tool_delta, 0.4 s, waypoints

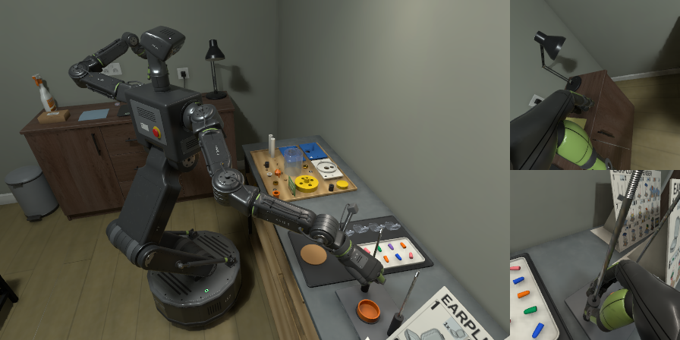R 312 718 544, 33 89 30, 69 -1 -73, 13, tips 14 32 124, 23 58 125, 7 62 125, -10 43 56, -22 42 51. L -547 430 1639, 0 100 0, -64 0 -77, 96, tips 15 12 123, 21 -106 124, 4 -106 125, -13 -107 122, -28 -104 102. Base. Camera 815, -1 55 84, 100 3 0

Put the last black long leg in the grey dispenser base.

R499500502499501500504t500497500i500503500m499503500r500500500l501499500 L499500500500500500500 B500500500
